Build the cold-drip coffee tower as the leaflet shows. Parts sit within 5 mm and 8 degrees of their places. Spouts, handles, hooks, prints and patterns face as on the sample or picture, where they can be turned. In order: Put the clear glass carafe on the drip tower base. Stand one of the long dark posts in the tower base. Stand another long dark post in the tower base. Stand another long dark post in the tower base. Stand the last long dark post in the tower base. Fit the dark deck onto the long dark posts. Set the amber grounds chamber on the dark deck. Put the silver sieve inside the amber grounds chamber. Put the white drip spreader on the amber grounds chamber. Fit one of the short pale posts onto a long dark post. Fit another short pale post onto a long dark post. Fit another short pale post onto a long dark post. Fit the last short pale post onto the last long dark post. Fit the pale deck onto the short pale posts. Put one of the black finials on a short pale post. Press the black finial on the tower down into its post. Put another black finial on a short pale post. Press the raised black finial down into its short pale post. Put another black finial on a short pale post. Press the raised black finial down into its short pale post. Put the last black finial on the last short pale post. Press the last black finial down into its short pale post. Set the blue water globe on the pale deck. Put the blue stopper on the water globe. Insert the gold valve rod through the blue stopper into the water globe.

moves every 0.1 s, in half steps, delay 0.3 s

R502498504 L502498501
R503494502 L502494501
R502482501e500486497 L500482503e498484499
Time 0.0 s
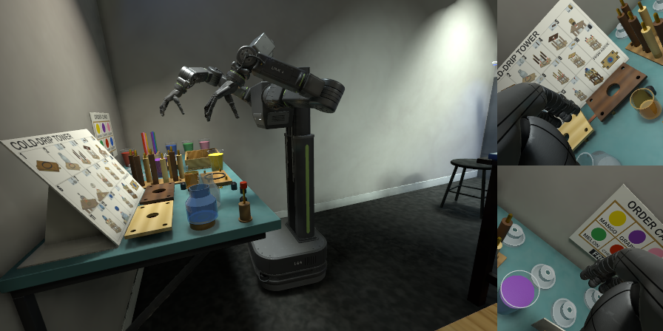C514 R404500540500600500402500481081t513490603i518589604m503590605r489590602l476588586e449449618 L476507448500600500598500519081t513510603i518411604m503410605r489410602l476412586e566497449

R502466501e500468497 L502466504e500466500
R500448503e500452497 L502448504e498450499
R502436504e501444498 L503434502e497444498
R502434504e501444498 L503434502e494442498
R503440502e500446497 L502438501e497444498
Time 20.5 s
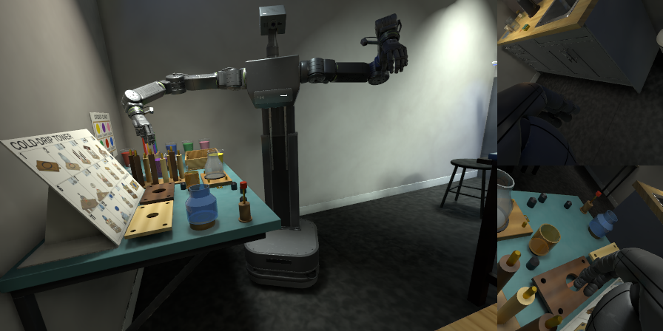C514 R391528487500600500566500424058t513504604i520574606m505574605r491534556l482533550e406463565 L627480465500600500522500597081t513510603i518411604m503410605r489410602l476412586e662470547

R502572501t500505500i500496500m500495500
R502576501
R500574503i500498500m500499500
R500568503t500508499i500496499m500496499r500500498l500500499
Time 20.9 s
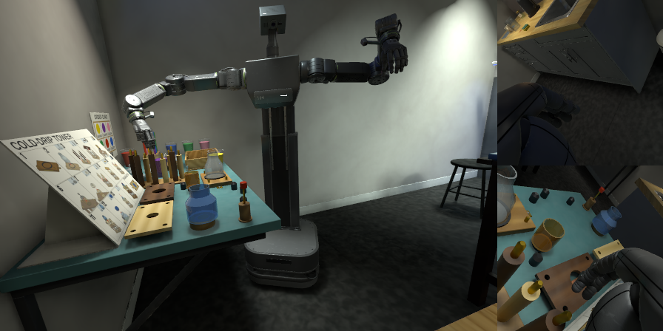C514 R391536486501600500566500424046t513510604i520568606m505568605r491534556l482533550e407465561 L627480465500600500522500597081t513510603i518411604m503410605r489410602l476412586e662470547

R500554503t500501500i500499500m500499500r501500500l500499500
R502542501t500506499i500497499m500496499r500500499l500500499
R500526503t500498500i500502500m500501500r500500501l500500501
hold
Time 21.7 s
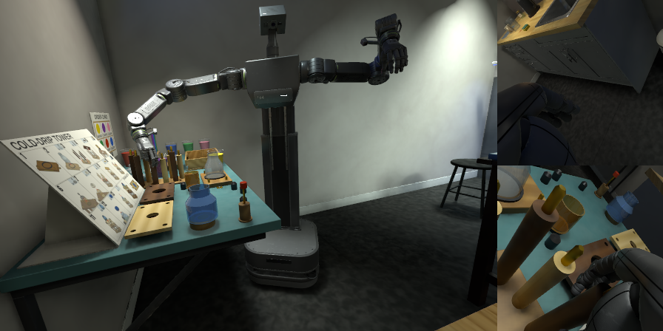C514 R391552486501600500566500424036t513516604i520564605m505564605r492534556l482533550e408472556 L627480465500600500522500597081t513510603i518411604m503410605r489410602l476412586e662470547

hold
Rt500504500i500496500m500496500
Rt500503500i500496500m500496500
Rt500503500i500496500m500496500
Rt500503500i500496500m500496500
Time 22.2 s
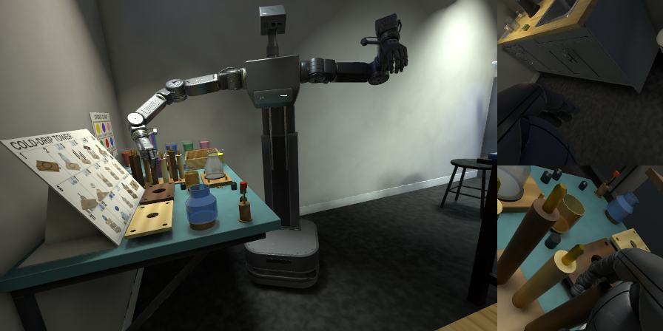C514 R391552486500600500566500424030t513518604i520561605m505561605r492534556l482533550e408472556 L627480465500600500522500597081t513510603i518411604m503410605r489410602l476412586e662470547

Rt500503500i500496500m500496500
Rt500503500i500496500m500496500
Rt499503500i500496500m500496500
Rt499499500i500498500m500496500
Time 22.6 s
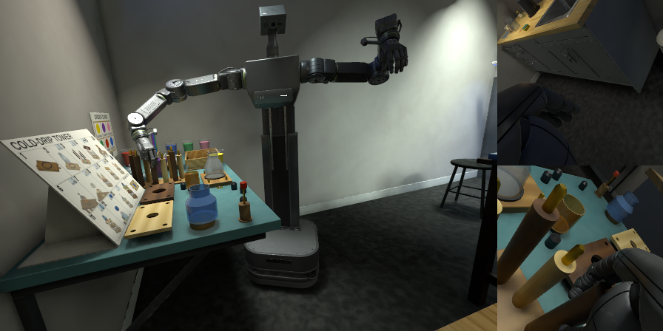C514 R391552486500600500566500424024t513521604i520557605m505557605r492534556l482533550e408472556 L627480465500600500522500597081t513510603i518411604m503410605r489410602l476412586e662470547

Rt500502500i500499500m500499500
Rt501509498i499497499m500498499r500500498l500500498
Rt501512497i499496498m500498498l501500498
Rm500497498r500500497
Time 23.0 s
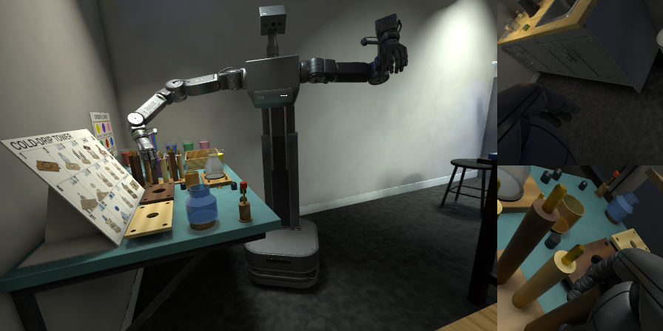C514 R391552486500600500565500424021t513521604i520554605m505553605r492534556l482533550e408472556 L627480465500600500522500597081t513510603i518411604m503410605r489410602l476412586e662470547

R502488501i499494499m500495499l501501498
R502470501m500495499r500500498l501500498
R509442494t501510498r500500498
R520414483m500494498r500500498l500500498
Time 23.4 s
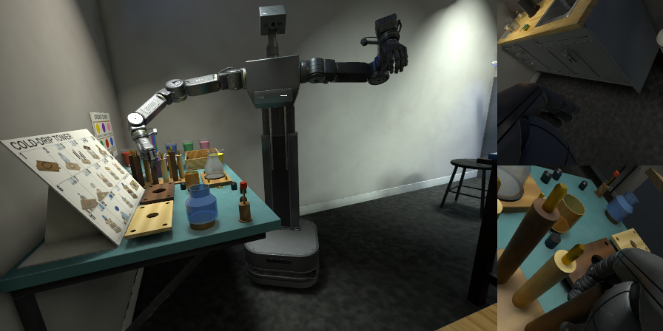C514 R391552486500600500566500424018t513524604i520555605m505554605r492534553l482533548e408472556 L627480465500600500522500597081t513510603i518411604m503410605r489410602l476412586e662470547

R540406463t501512497i499493498r500500498l500500498
R564416438t501513496m500494497r500500498
R584438418t501515496i499492497m500493497r500500498l500500498
R598462406r500501498
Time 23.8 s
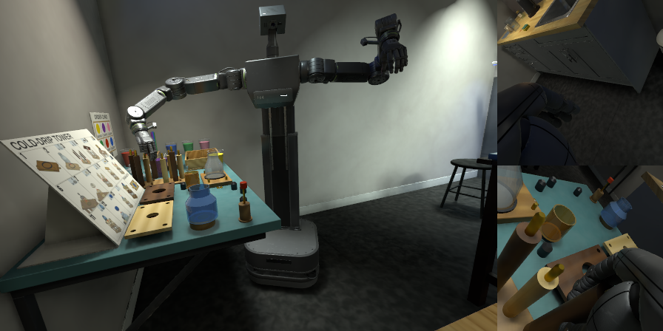C514 R393543485500600500566500424018t513523604i520554606m505553605r492534551l483533546e407469559 L627480465500600500522500597081t513510603i518411604m503410605r489410602l476412586e662470547

R606476405l500501499
R614484411i499493498r500501499l500501499
R624486425e517486440
R634486445e514480451
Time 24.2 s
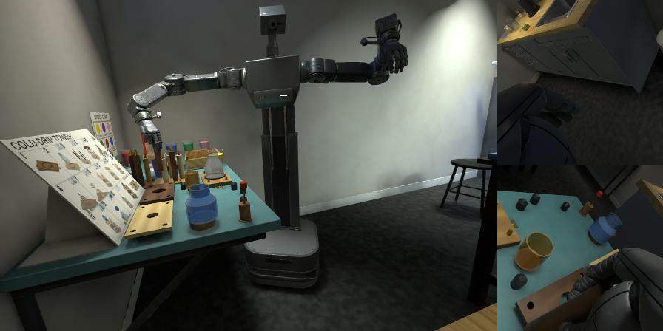C514 R408533470500600501565500424018t513523604i520553605m506553605r492534549l482533544e408465553 L627480465500600500522500597081t513510603i518411604m503410605r489410602l476412586e662470547

R640486470r500501499l500501499e512476467
R644488498e508472479
R642488524
R641488546
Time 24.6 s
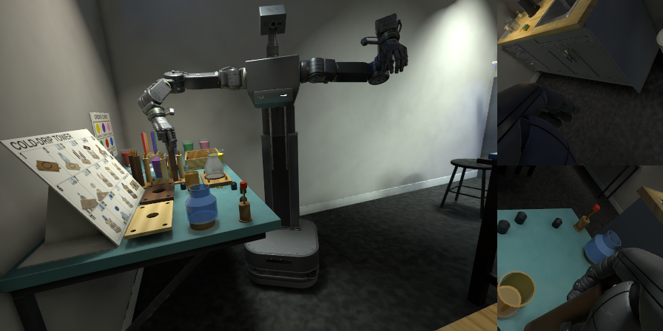C514 R426532460500600501565501424018t513523604i520554605m506553605r492535548l482534543e410463546 L627480465500600500522500597081t513510603i518411604m503410605r489410602l476412586e662470548

R636490562e497476510
R633494570e498492506
R621512566e499510502
R602542557e505520484
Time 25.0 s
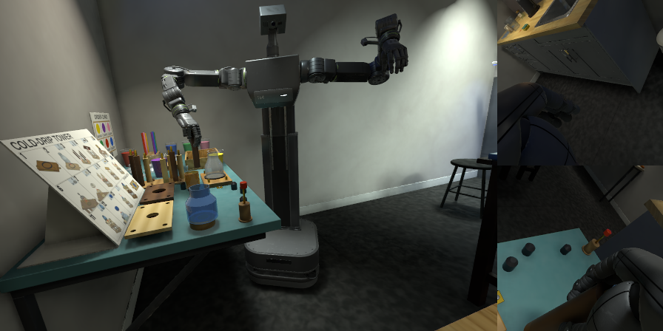C514 R448530463499600500565501424018t513523604i520554605m506553605r492536547l482535542e411458544 L627480465500600500522500597081t513510603i518411604m503410605r489410602l476412586e662470548

R573562542e509528474
R544566525
R521552516
R508530509
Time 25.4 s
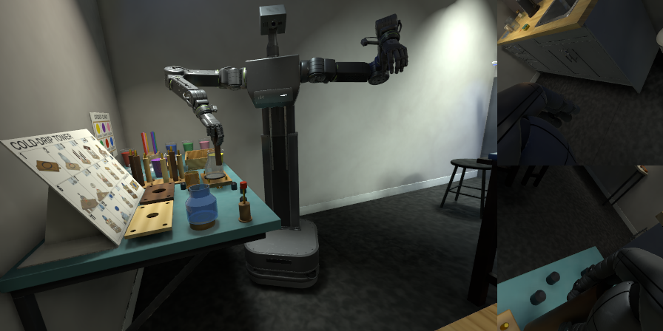C514 R467533472499600500565501424018t513523604i520554605m506553605r492536547l482535542e411458544 L627480465500600500522500597081t513510603i518411604m503410605r489410602l476412586e662470548

hold
hold
hold
hold
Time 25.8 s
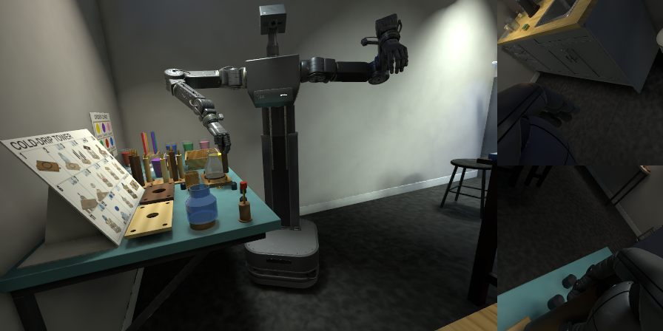C514 R471541475500600501565500424018t513523604i520554605m506553605r492536547l482535542e412462541 L627480465500600500522500597081t513510603i518411604m503410605r489410602l476412586e662469548

R497508500t502521493i499490497m499490496
R497516500t503523491i499489496
R496522502499500502500t503524491i498488496m499488495
R498524503r499501499
R499524502i498487496
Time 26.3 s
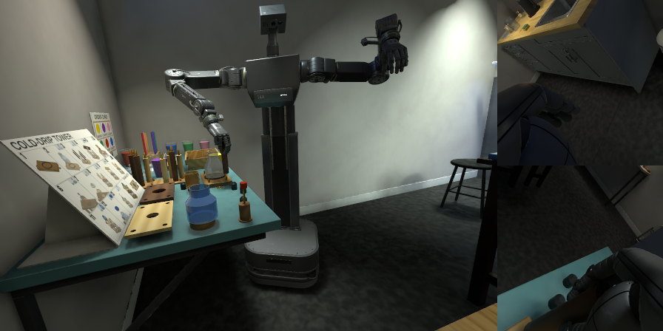C514 R471542475500600500565500424017t513524604i520554605m505553605r492536547l482535542e412462541 L627480465500600500522500597081t513510603i518411604m503410605r489410602l476412586e662469548

R500526503
R500528503
R499532502
R498536503
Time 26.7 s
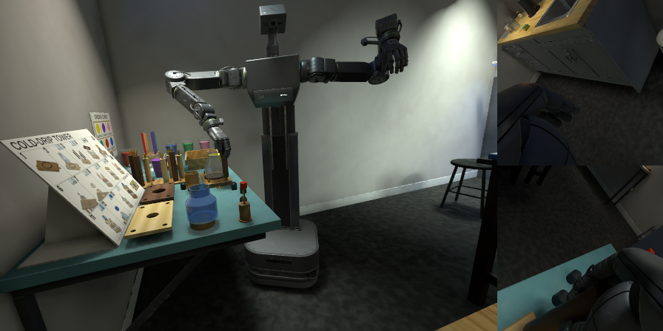C514 R471546475500600500565500424016t513524604i520554605m505553605r491536547l482535542e413464540 L627480465500600500522500597081t513510603i518411604m503410605r489410602l476412586e662469548

R498536503
R498528503
hold
hold
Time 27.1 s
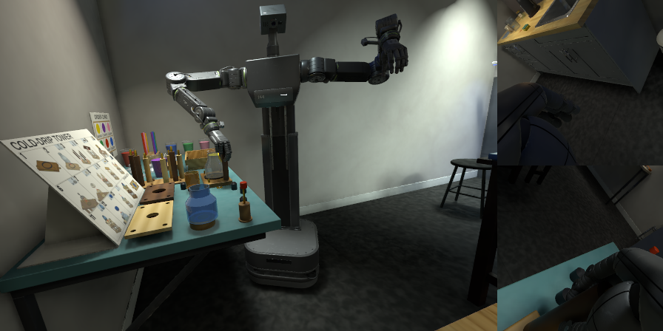C514 R471550474499600499566500425016t513524604i521553605m505552605r491536547l482535542e413466539 L627480465500600500522500597081t513510603i518411604m503410605r489410602l476412586e662469548

hold
R496516502t502523492i498490496m500491496
R496508502t502520493i498491497m500492497
R496502502t502518495i498493498m500493498
R498498503t502516495m500494498
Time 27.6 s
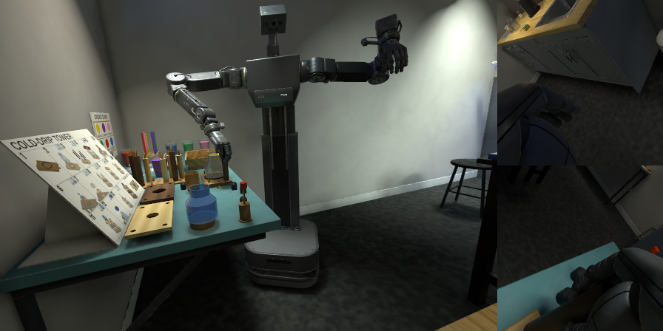C514 R471550474499600499565500424016t513523604i521552605m505552604r491536547l482535542e413467539 L627480466500600500522500597081t513510603i518411604m503410605r489410602l476412586e662469548

R498496503t501515496
Ri499493498
Rt501514496m500494498
hold
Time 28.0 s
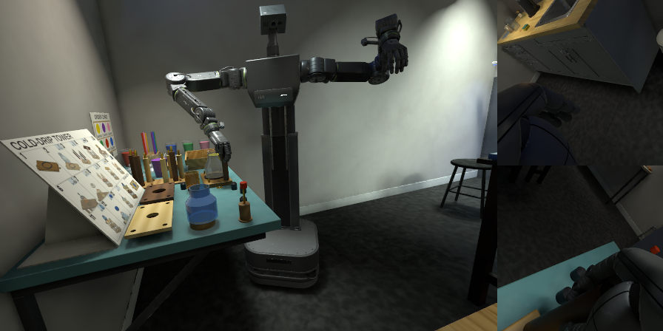C514 R471550474499600500566500424017t513523604i520553605m505552605r491536547l482535542e413467539 L627480465500600500522500597081t513510603i518411604m503410605r489410602l476412586e662469548

Rt501513496
hold
Rt501510498i499495499m500496499
Rt500503499i500498499m500499499
Rt500499500i500501500m500501500
Rt500499500i500501500m500501500
Rt500498500i500502500m500502500
Rt500498500i500502500m500502500
Rt500495500i500507500m500507500r500499501l500500501
Rt500493500i499509500m500510500l501498502
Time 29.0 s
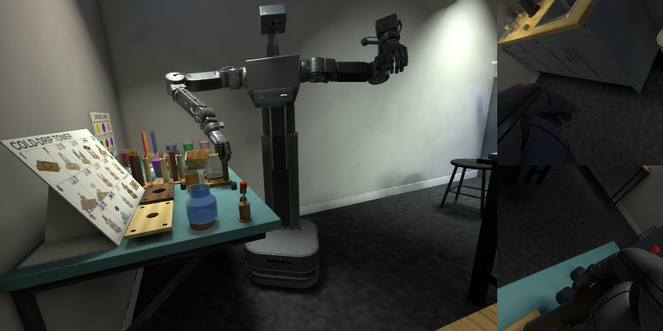C514 R471550474499600500565500424021t512521605i521555606m504554605r491536547l482535542e413466539 L627480465500600500522500597081t513510603i518411604m503410605r489410602l476412586e662469548

Rr500498505l500499503
Rt500497500m501505500r500499504l501498505
Rr500500504l500499505
Rr500500504
R499498502r500499504
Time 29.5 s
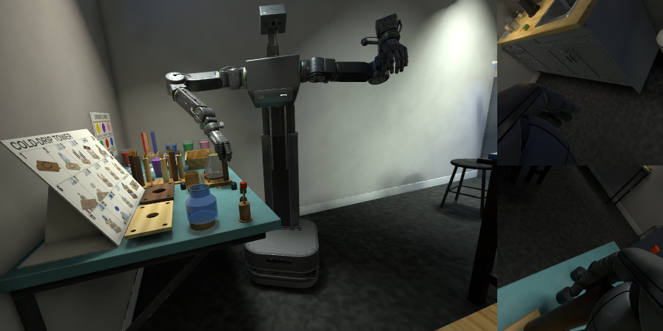C514 R471550475499600500565500424036t512515605i520563605m504563605r491535549l482534544e413466539 L627480465500600500522500597081t513510603i518411604m503410605r489410602l476412586e662469548

R499482502500496500500l501500502
R499462502500494500500
R499428502500488500500e489474522
R498400503500484500500e487466530 Le500500497
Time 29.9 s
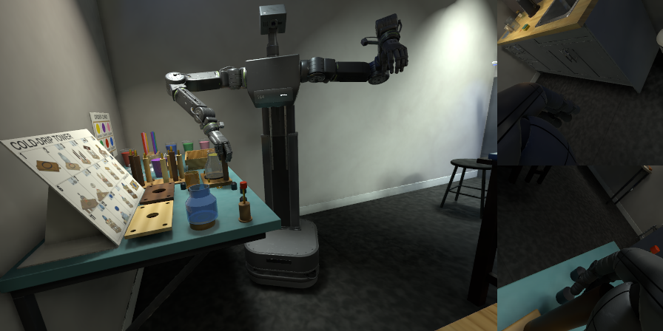C514 R471549475499600500565500424038t512514604i520564605m505565605r491534554l482533549e413466539 L627480465500600500522500597081t513510603i518411604m503410605r489410602l476412586e662469548

R484380508500478500500e484460545
R465376514501472498500
R434398525501470498500
R404426535501468498500
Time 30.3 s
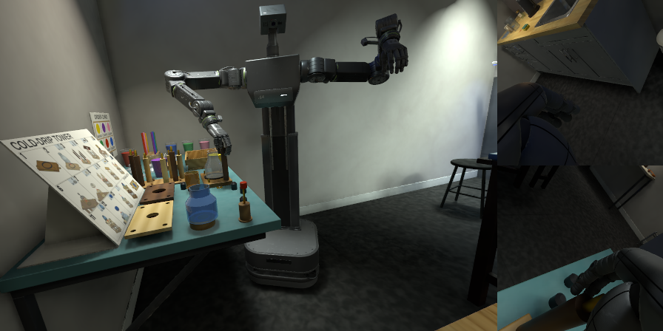C514 R470538474499600500570501429038t512514605i520564605m505565605r491533556l482533550e411461544 L627480465500600500522500597081t513510603i518411604m503410605r489410602l476412586e662469548

R380460543501470498500
R368486546501472498500
R362504547501474498500
R360510547500476500500
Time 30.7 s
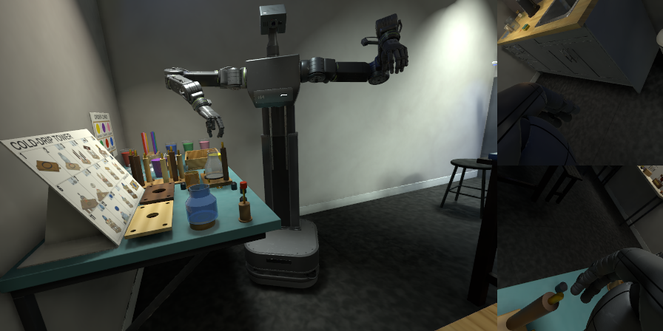C514 R462524477499600500579501439038t512514605i520564605m505565605r491533556l482533550e408459552 L627480465500600500522500597081t513510603i518411604m503410605r489410602l476412586e662469548

R360512547500476500500
R361514548500478500500
R365514546502478501500
R376514542502480501500e498500503
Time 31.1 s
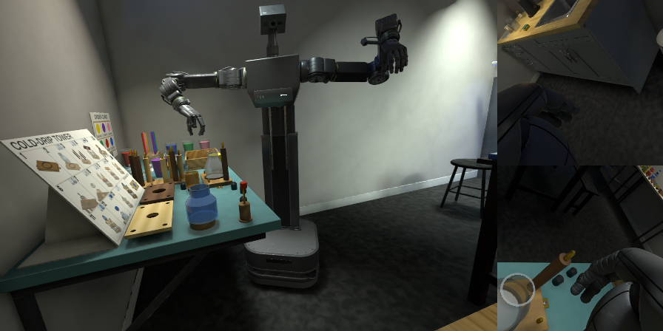C514 R441522484500600500588500452038t512514605i520564605m505565605r491533556l482533550e406461564 L627480465500600500522500597081t513510603i518411604m503410605r489410602l476412586e662469548

R403520532502484501500
R435524524
R464522515500494503500
hold
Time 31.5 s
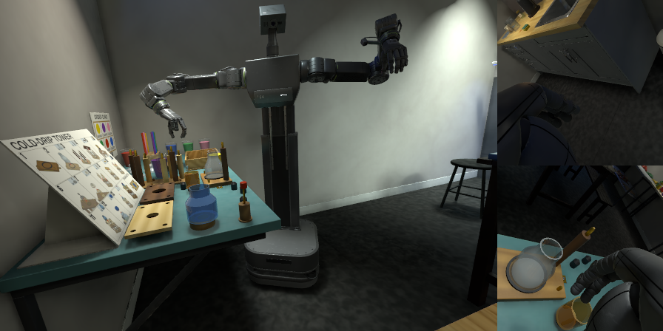C514 R419524491501600500593499463038t512514605i520564605m505565605r491533556l482533550e406463568 L627480465500600500522500597081t513510603i518411604m503410605r489410602l476412586e662469548

hold
hold
hold
hold
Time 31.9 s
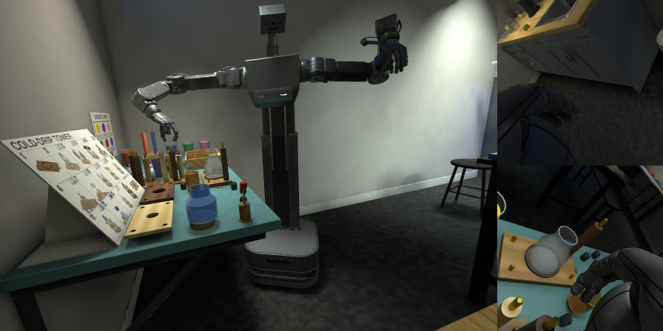C514 R411527494500600500594499467038t512514605i520564605m505565605r491533556l482533550e406463567 L627480465500600500522500597081t513510603i518411604m503410605r489410602l476412586e662469548

R502512501
R503528500
R503548500
R502564501
R500574503
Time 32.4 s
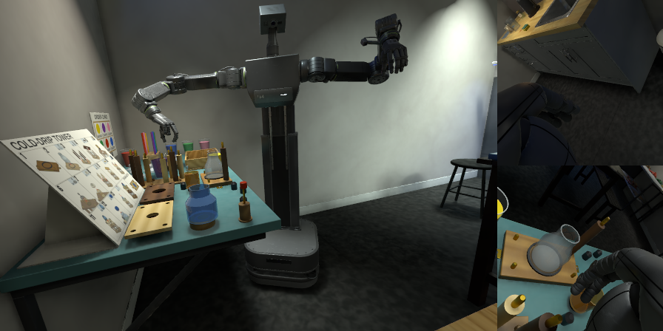C514 R411529494500600500595500468038t512514605i520564605m505565605r491533556l482533550e406463567 L627480465500600500522500597081t513510603i518411604m503410605r489410602l476412586e662469548

R500576503500500500500
R500572503e504516471
R500566503
R500554503
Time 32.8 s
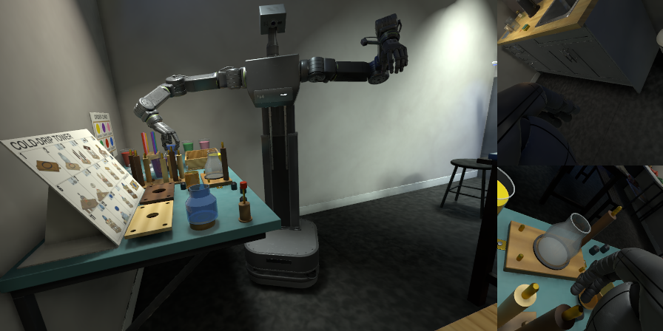C514 R411539494500600500595500467038t512514605i520564605m505565605r491533556l482533550e406465564 L627480465500600500522500597081t513510603i518411604m503410605r489410602l476412586e662469548

R500542503
R500526503
hold
R502504501
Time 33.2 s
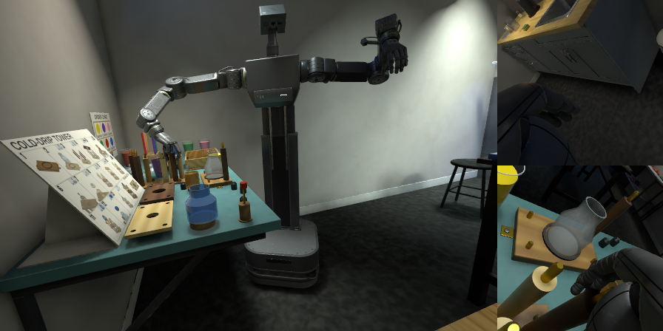C514 R411550494500600500595500467038t512514605i520564605m505565605r491533556l482533550e407469559 L627480465500600500522500597081t513510603i518411604m503410605r489410602l476412586e662469548

hold
hold
hold
hold
hold
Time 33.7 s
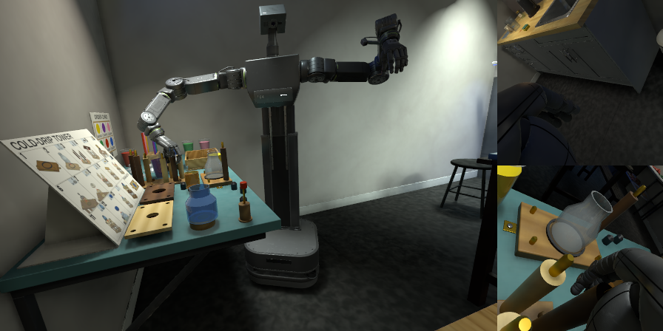C514 R411552494500600500595500467038t512514605i520564605m505565605r491533556l482533550e408469558 L627480465500600500522500597081t513510603i518411604m503410605r489410602l476412586e662469548

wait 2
Rt500505500i500495500m500495500
R502498501
Rt500505500i500495500m500495500
Rt500504500i500494500m500495500
Rt500504500i500494500m500495500
Rt500504500i500494500m500495500
Rt500505500i500494500m500495500
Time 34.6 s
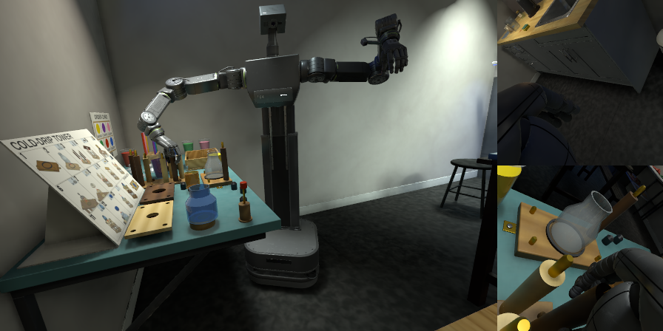C514 R411552494500600500595500467028t512519605i520559605m505560605r491533556l482533550e408469558 L627480465500600500522500597081t513510603i518411604m503410605r489410602l476412586e662469548

Rt501500500i500499500m500495500
Rm500495500
Rt501507499i499496499m500498499l500500499
Rt500514497i499493498m500497498r500500498l500500498
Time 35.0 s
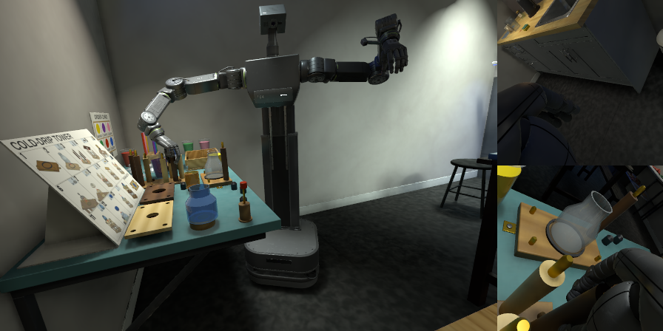C514 R411552494500600500595500467020t512522605i520554606m505554605r491533556l482533550e408469558 L627480465500600500522500597081t513510603i518411604m503410605r489410602l476412586e662469548

Rt500512497i499494498m500499498
R500488503t500511497i499494498m500497498r500500497l501500498
R500470503t501511497i499493498m499496498l501501498
R499440502m499495498r500500498
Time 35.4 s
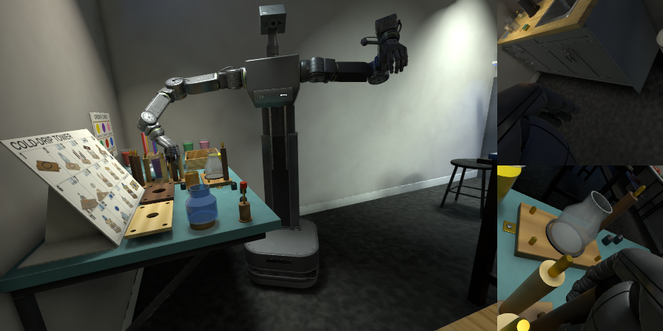C514 R411552494500600500595500467018t513522605i520553606m506553605r491533555l482533549e408469558 L627480465500600500522500597081t513510603i518411604m503410605r489410602l476412586e662469548

R499406502t501511497r500500498l500500498
R503378502t502512497r500500498l500500498
R508360503t502514496i499492497m500494498r500500498
R529366512t502515495i498491497r500500498l500500498
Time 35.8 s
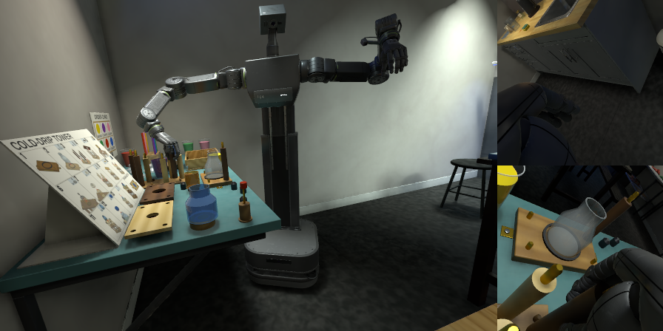C514 R411546494500600500595500467018t512523605i520553606m505554605r491533552l482534547e407468560 L627480465500600500522500597081t513510603i518411604m503410605r489410602l476412586e662469548

R562388524r500501498l500501498
R594426535m500494498r500501498
R618468543t502515496
R632504547
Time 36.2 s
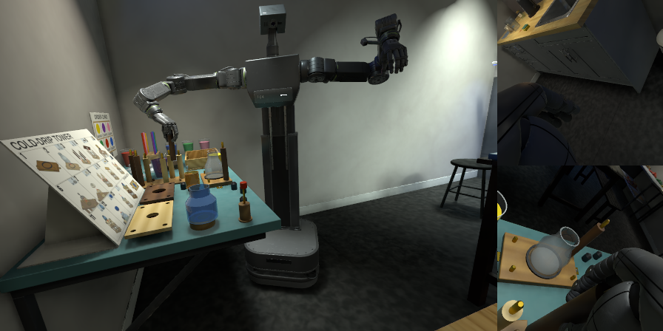C514 R414525494500600500595500468017t512523604i520553605m505553605r492533550l482533545e406463568 L627480465500600500522500597081t513510603i518411604m503410605r489410602l476412586e662469548

R638526549
R640538550r500501499l500501499
R639544552
R627558548
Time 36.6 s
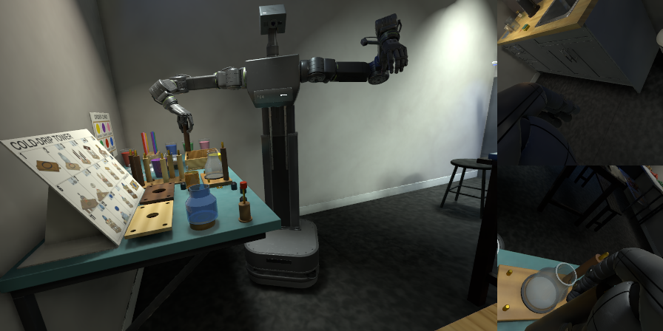C514 R432520501499600500595501467018t512523604i520553605m505553605r492534548l482534543e406462577 L627480465500600500522500597081t513510603i518411604m503410605r489410602l476412586e662469548

R604578538
R574588528
R544580518
R522560511e498506473
